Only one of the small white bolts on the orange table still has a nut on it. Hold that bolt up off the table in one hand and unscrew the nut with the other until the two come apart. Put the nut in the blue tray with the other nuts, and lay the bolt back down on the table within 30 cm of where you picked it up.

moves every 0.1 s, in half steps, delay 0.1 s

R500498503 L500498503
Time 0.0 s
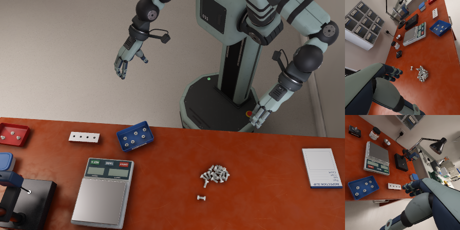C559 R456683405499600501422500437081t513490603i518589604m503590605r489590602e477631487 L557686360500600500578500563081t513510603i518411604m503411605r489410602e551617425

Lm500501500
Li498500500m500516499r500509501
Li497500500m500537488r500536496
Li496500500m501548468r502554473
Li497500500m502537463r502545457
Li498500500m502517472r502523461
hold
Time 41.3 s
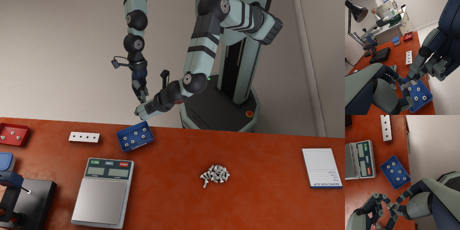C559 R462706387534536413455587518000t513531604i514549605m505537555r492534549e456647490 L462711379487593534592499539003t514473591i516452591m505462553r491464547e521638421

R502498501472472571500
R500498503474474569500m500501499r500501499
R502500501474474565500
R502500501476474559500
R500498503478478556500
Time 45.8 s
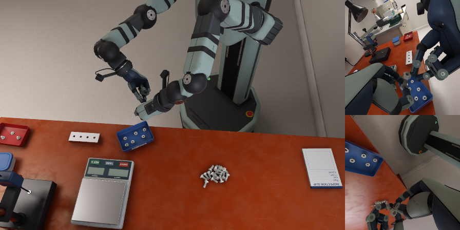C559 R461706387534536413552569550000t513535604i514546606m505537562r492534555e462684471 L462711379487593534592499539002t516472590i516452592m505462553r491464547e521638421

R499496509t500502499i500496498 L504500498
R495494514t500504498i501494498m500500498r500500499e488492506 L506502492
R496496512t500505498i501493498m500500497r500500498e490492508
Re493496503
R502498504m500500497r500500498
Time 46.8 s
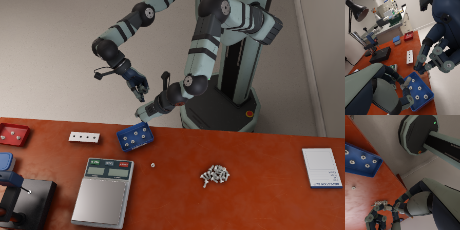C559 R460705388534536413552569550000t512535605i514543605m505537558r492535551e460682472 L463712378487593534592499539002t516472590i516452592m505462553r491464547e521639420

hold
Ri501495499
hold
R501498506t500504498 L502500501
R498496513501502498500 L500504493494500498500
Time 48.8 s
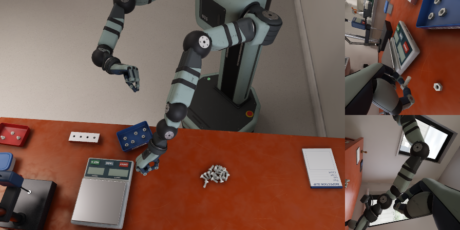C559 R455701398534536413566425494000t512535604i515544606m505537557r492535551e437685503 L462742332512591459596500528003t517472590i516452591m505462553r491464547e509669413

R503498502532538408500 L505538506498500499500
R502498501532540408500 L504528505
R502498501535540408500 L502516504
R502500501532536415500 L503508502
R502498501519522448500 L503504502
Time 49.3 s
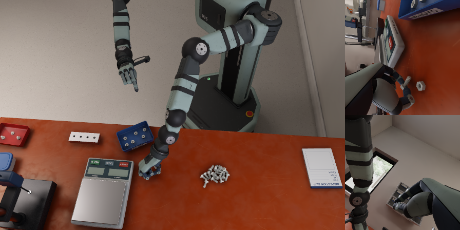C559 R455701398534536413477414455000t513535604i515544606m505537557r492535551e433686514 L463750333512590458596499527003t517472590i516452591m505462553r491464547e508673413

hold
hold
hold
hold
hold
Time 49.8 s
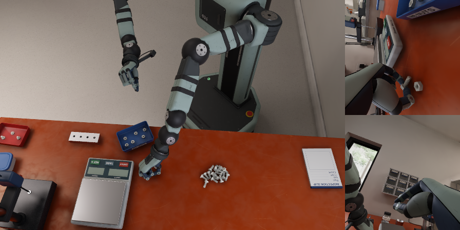C559 R455701398534536413462421452000t513535604i515544606m505537557r492535551e433685515 L463751333512590458596499527003t517472590i516452591m505462553r491464547e508673413

R503498500 L502496501
R502498497 L502496501t500493498
hold
L503498502
hold
hold
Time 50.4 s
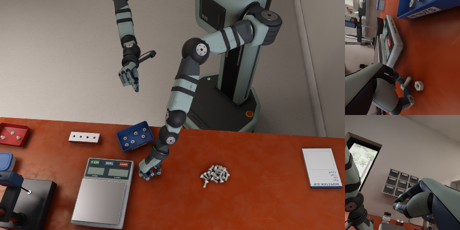C559 R455701397534536413462421452000t513535604i515544606m505537557r492535551e433685514 L463751333512590458596499527003t516472591i516452591m505462553r491464547e508673413

hold
Le512488486
Le520478475
Le521480473
L500498503e521484473
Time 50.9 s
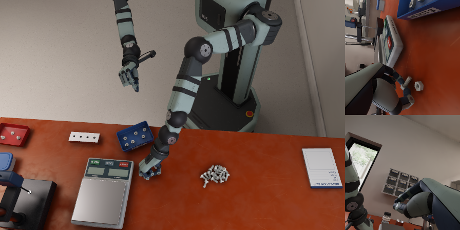C559 R455701397534536413462421452000t513535604i515544606m505537557r492535551e433685514 L463751333512590458596500527003t516472591i516452591m505462553r491464547e511669409

L500498503e523486470
Le525488471
Le525492471
Le525494471
L500498503e525498471
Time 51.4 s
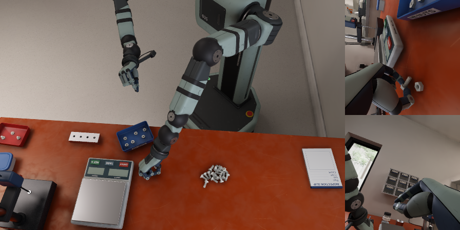C559 R455701397534536413462421452000t513535604i515544606m505537557r492535551e433685514 L463751333513590458596499527003t516472591i516452591m505462553r491464547e518664402

L503496507e517498483
L505498511
L506498516
L508498523499498502500
L513498531499496502500
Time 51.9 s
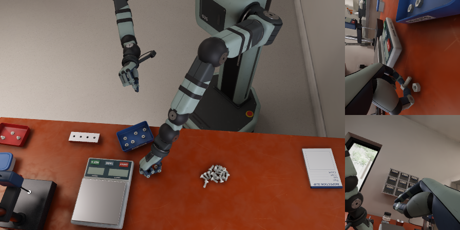C559 R455701397534536413462421452000t513535604i515544606m505537557r492535551e433685514 L464750336512590458596500528003t516472591i516452591m505462553r491464547e520660401

L516498536500496500500t500493496
L519496540500496500500
L522498542500496500500
L524500546501494498500
L524498546501494498500
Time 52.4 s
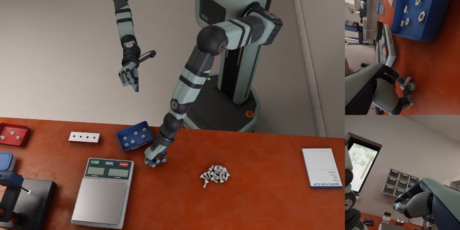C559 R455701397534536413462421452000t513535604i515544606m505537557r492535551e433685514 L470751347515590458595500532003t516472590i516452591m505462553r491464547e519653407

L524498546500494500500
L524498546500494500500
L524498546500494500500
L522498545500496500500
L521500539500496500500
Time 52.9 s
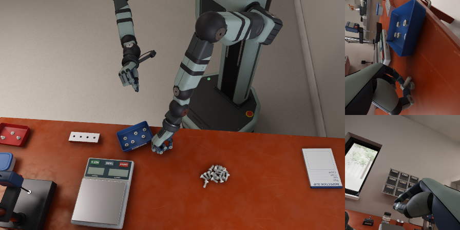C559 R455701397534536413462421452000t513535604i515544606m505537557r492535551e433685514 L476750359516590459593500537003t516472590i516452591m505462553r491464547e519647413

L519500533e491492523
L513498524e490496522
L507498515
hold
L503500502
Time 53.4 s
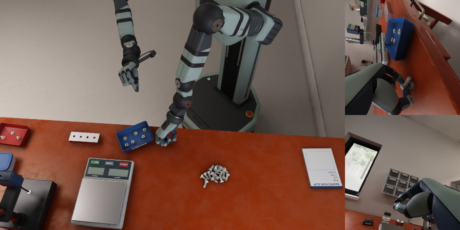C559 R455701397534536413462421452000t513535604i515544606m505537557r492535551e433685514 L479750365517590459592500538002t516472590i516452591m505462553r491464547e517645418

hold
hold
hold
hold
hold
L500500500
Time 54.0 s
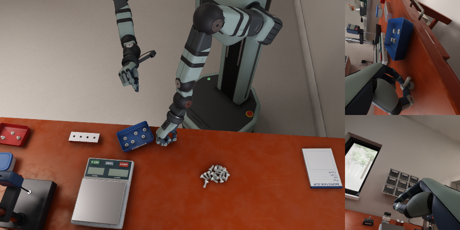C559 R455701397534536413462421452000t513535604i515544606m505537557r492535551e433685514 L479750365517590459592500538002t516472590i516452591m505462553r491464547e517645418

hold
hold
hold
Rt500499500i500502501
Rt499486502i499518503m500500501
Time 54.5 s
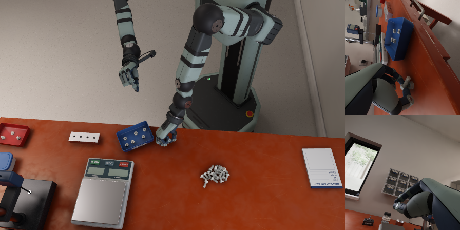C559 R455701397534536413462421452000t513535604i515544606m505537557r492535551e433685514 L479751365517590459592500538002t516472590i516452591m505462553r491464547e517645417

Rt499471503i498535501m500500503r500499502
Rt500462500i498536498m500500504r500499503
Rt501464497i499530495m500500504r500499504
hold
hold
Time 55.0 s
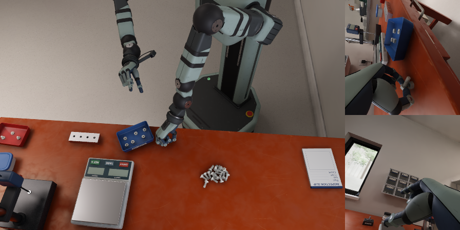C559 R455701397534536413462421452052t512495605i513582606m505536562r492534554e433685514 L479751365517590459592500538002t516472590i516452591m505462553r491464547e517645417

Rt500496499
Rt500499500
hold
Rt500502500i499499500
R502500501503502500500t500505502i499495501 L505500506
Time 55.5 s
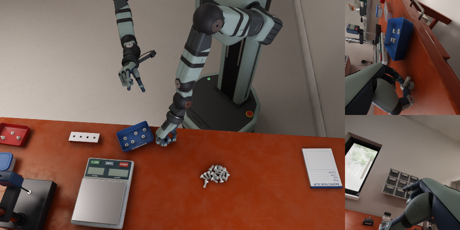C559 R455701397534536413462421452060t513489603i513586605m505536562r492534555e433685514 L479751365517590459592500538002t516472590i516452591m505462553r491464547e517645417

R504500501506502499500t500508501i499492496 L510500514
R507500497510504500500t500510498i500492491 L511498520
R508502496517506500500t500511493i500493489 L509498518
R510502492523506499500t500511488i500494488 L505494511
R511504491527508499500t500511489i500492493 L503490502
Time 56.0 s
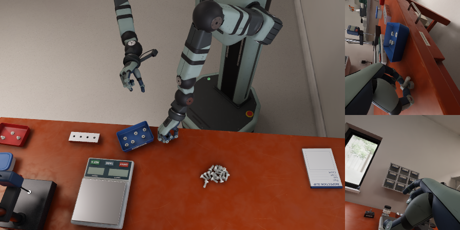C559 R456702396531547417459428444038t513504598i513572595m505536562r492534555e433680514 L480750369517590459592500538002t516472590i516452591m505462553r491464547e517643420

R514504490527508499500t501511492i501491496 L502484497
R513504492527508499500t501511496i501490499 L504476491
R513504492527508499500t501509499i501495500 L510464475
R514504490527508499500t500504500i500495500 L516456455
R517510485529508501500t500501500i501495500 L523458436500498500500
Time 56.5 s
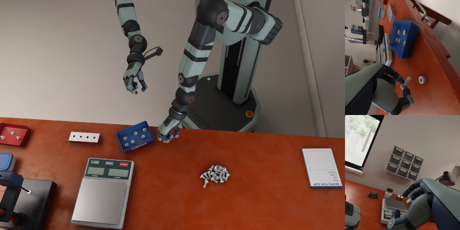C559 R460705394524569432454446430018t514518591i514560592m505536562r492534555e436667510 L483741361517590459592500539002t516472590i516452591m505462553r491464547e522638418

R521518480529508501500 L528464425502498501500
R526526477530510499500t500501500 L529476416503498502500
R532532471530510499500t501504500 L530492409503494502500
R536538466532510500500t500502500 L530504404503492502500
R537540465530510502500t500502499i500497499m500500499r500500499 L530506404505494503500
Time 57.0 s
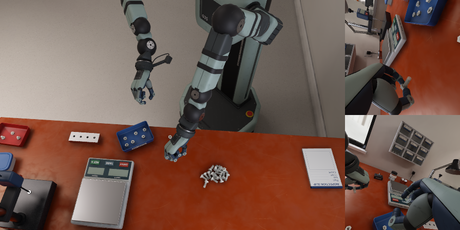C559 R468715386519586452447468422014t514520591i515556592m505536562r492534555e446660494 L491738336518591463590500543002t516472590i516452591m505462553r491464547e531641404

R538542466529510501500t500501500i499500500m500500501r500500501 L530504404505494503500
R538544466530510499500t500501500m500500501r500500501 L532504405503492502500
R537544467532508500500t500501500i500502500m500500501r500500501e568522423 L529508413503494502500
R536542466530508499500i500501500 L523512426503494502500
R533546470527508499500 L515518454
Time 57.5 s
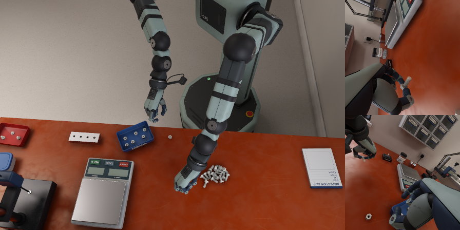C559 R477727377517595475440489420012t514522590i514557591m505536563r492534556e464663473 L498741313518593468588500548002t516472590i516452591m505462553r491464547e538653390

R529548476522508500500 L506520485
R520544485514506500500 L500512500
R513540492509502501500e532560471 L499502504
R506536499504502501500e510560485
R498528503503502500500e505540493
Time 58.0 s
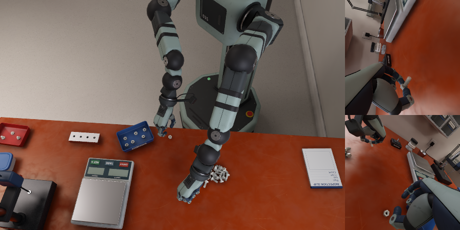C559 R482739373516598487437500422012t514522590i514557591m505536563r492534556e476675464 L498744311517593468588500548002t516472590i516452591m505462553r491464547e539657388

R498510503e505514496
Re504504498
R502498504
hold
hold
hold
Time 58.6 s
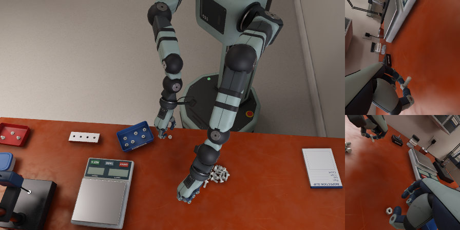C559 R482741373516598488437500422012t514522590i514557591m505536563r492534556e476677463 L498744311518593468588500548002t516472590i516452591m505462553r491464547e539657388

R499498504
R497498505 L499496504
hold
L499498504
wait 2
R504510505
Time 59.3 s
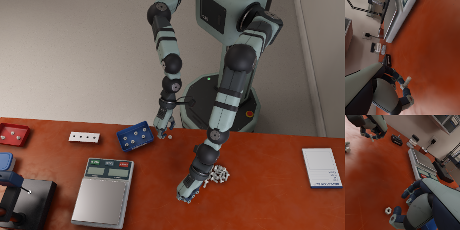C559 R481741373516598488437500423012t514522590i514557591m505536563r492534556e476677464 L498744311518593468588500548002t516472590i516452591m505462553r491464547e538657388

R505522506
R507534507
R507542507
R505536506
R504526505
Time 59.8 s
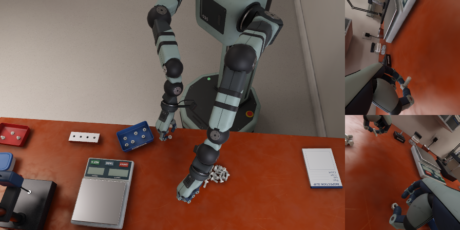C559 R483750374516598488437500423012t514522590i514557591m505536563r492534556e476682463 L498744311518593468588500548002t516472590i516452591m505462553r491464547e538657388

R501518506
R499512504
hold
R500500503
hold
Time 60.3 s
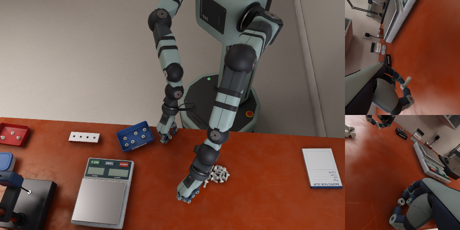C559 R483753374516598488437500423012t514522590i514557591m505536563r492534556e476684463 L498744311518593468588500548002t516472590i516452591m505462553r491464547e538657388

hold
R500504503
R500506503t500500501
hold
L500498503
Ri499501501
hold
Rt501501501i500499501
R498504503t500505501i500496501
R496502502
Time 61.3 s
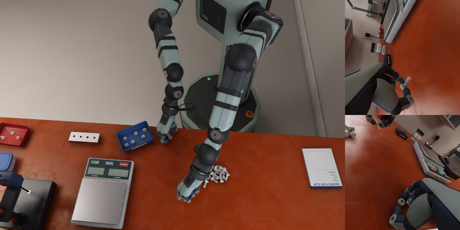C559 R483753374516598487437500422009t515524590i515555592m505536563r492534556e476684463 L498744311517593468588500548002t516472590i516452591m505462553r491464547e538657388

R496502502t500504500i500495500
Ri501495500
Ri501495500
Rt500501500i501495500
Rt500498500i500499500m500500499
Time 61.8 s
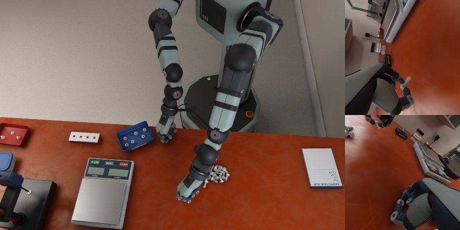C559 R482753373516598487437500422004t515527590i516549592m505536563r492534556e476684463 L498744311518593468588500548002t516472590i516452591m505462553r491464547e538657388

Rt500501499i500498499m500500498r500500498
Rt500502498i500498498m500500497
Rt500504499i500497499r500500497
Rm500500497
Rm500500497r500500498
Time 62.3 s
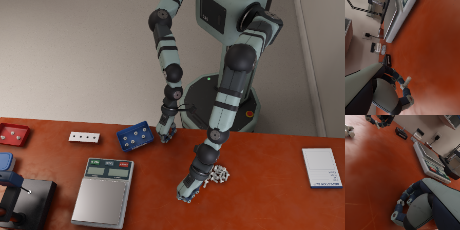C559 R482753373516598487437500422003t514527590i515549591m505537559r492534553e476684463 L498744311518593468588500548002t516472590i516452591m505462553r491464547e538657388

Ri501496499r500500498
Rt501504499m500500497r500500498
hold
R499498504m500500498r500500498
R500496503
R500488503t500503499i500497499m500501499r500501498
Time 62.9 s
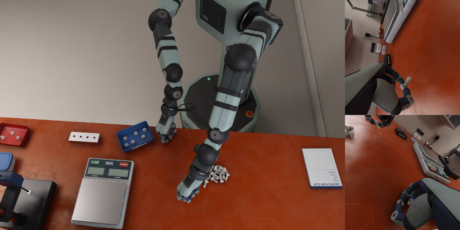C559 R482753374516598488437500423003t515527590i516548592m505537555r492534550e476684463 L498744311518593468588500548002t516472590i516452591m505462553r491464547e538657388

R499480504t500502500i500498499r500501499e498498503
R498468503m500500501r500501500
R493460503
R484456501497504500500m500500502r500500501
R474460502496510499500
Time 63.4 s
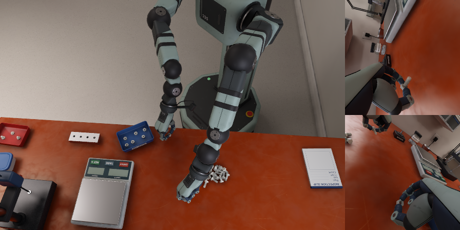C559 R481746373516598487436500423004t515527591i515549592m505537556r492535549e475679464 L498744311518593468588500548002t516472590i516452591m505462553r491464547e538657388

R461472500494518498500
R449484496491526499500
R442492496490530498500
R442496496490532498500
R440496495488532499500
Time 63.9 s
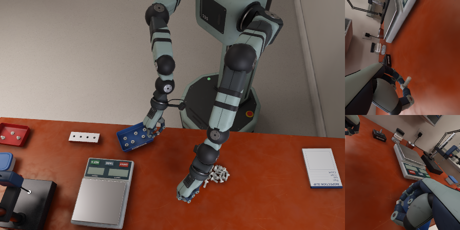C559 R468740371514596477421496439004t515527591i515549592m505537557r492535550e474679464 L498744311518593468588500548002t516472590i516452591m505462553r491464547e538657388

R443496494488532499500e518530491
R449498496491526499500e512542494
R454506500494520498500e508540496
R466508503497512500500e506528499
R482506505499504502500e503516500
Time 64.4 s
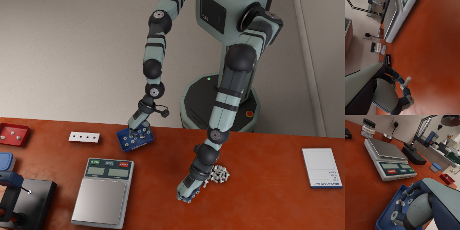C559 R453740368508594466408494460004t515527591i515549592m505537557r492535550e476687463 L498744311518593468588500548002t516472590i516452591m505462553r491464547e539657388

R492502504
hold
hold
hold
hold
hold
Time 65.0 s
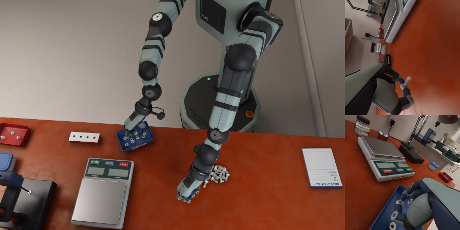C559 R451741368507594466408493461004t515527591i515549592m505537557r492535550e476688463 L498744311518593468588500548002t516472590i516452591m505462553r491464547e539657388

R503496507
hold
R501498508
hold
hold
R502508504
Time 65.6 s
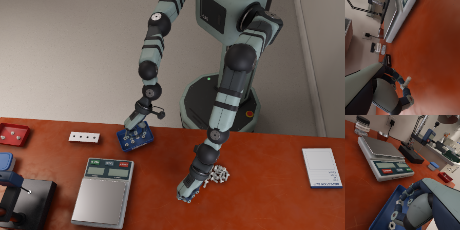C559 R452741368507594466408493461004t515527591i515549592m505537557r492535550e475688464 L498744311518593468588500548002t516472590i516452591m505462553r491464547e539657388

R503518502
R503526502e511522498
R502532504e509528501
R501532506e506526502
R501526506e506522502
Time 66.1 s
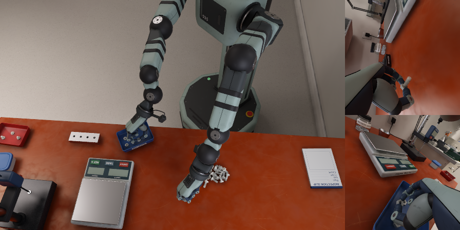C559 R452748368507594466408493461004t515527591i515549592m505537557r492535550e477693463 L498744311518593468588500548002t516472590i516452591m505462553r491464547e539657388

R501518506e506516499
R501510506e506510499
Re503506500
hold
R501502506
